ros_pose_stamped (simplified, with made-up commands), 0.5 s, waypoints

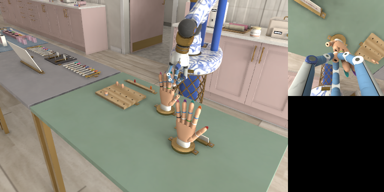R 554 22 192, -5 -13 -99, -37 -92 14, 13, tips 0 -15 146, 11 6 146, -13 7 146. Base. Camera 1477 210 622, -82 -31 -49, -36 93 2
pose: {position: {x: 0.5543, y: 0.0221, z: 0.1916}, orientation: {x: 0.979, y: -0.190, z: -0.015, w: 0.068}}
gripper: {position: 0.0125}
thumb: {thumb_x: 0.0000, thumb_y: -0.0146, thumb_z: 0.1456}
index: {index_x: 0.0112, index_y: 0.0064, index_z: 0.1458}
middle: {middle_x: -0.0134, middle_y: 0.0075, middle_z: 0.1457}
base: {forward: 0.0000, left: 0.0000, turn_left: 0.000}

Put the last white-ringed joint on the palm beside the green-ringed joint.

pose: {position: {x: 0.5539, y: 0.0212, z: 0.1883}, orientation: {x: 0.979, y: -0.190, z: -0.013, w: 0.068}}
gripper: {position: 0.0001}
thumb: {thumb_x: 0.0000, thumb_y: -0.0008, thumb_z: 0.1381}
index: {index_x: -0.0063, index_y: -0.0029, index_z: 0.1352}
middle: {middle_x: 0.0050, middle_y: -0.0035, middle_z: 0.1342}
base: {forward: 0.0002, left: 0.0000, turn_left: 0.000}
